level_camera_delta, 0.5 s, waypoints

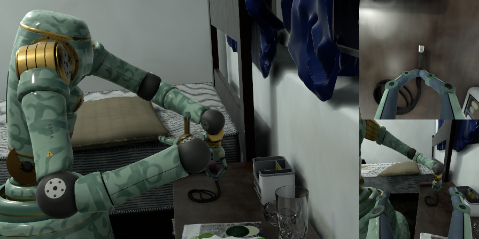R -17 307 1049, -11 7 99, 99 1 11, 83, tips 0 -50 96, 0 49 97. L 63 524 1351, -1 99 13, 100 0 3, 0, tips 0 6 95, 0 -5 95. Camera 552, -2 25 97, 100 8 0

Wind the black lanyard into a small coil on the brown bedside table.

R500500500 L467492490495408498499t500498499i500504498
